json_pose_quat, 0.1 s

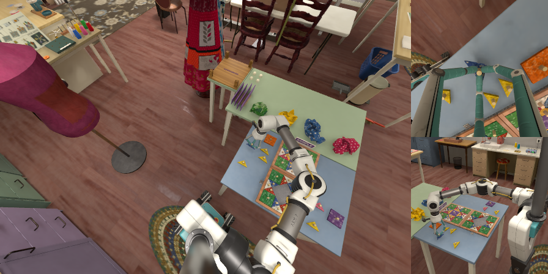R 634 101 49, 1 0 -100, 53 -85 0, 9, tips 0 -11 199, 9 5 198, -9 5 198. Base. Camera 88 41 1038, 33 31 -89, 68 -73 -1
{"arm": {"position": [0.634, 0.101, 0.049], "rotation": [0.001, -0.961, -0.278, -0.003], "gripper": 0.009, "thumb": [0.000, -0.011, 0.199], "index": [0.009, 0.005, 0.198], "middle": [-0.009, 0.005, 0.198]}, "base": [0.000, 0.000, 0.000]}

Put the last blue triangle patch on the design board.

{"arm": {"position": [0.622, 0.066, 0.072], "rotation": [0.000, -0.959, -0.282, 0.002], "gripper": 0.000, "thumb": [0.000, -0.008, 0.197], "index": [0.004, 0.003, 0.197], "middle": [-0.004, 0.002, 0.197]}}
